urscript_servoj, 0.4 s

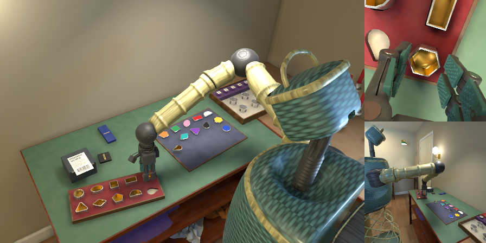R joints 103 23 60 108 95 63 12, 659 21 58, 0 0 -100, 93 -36 0, 49. Torso joints 643. Camera -117 576 1156, 55 -53 -65, -67 -75 4
servoj([1.8021, 0.4032, 1.0449, 1.8849, 1.6542, 1.0946, 0.2021])
rq_move(143)
set_torso([0.643])

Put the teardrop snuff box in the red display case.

servoj([1.8587, 0.5152, 1.0132, 1.9110, 1.6962, 1.1090, 0.4707])
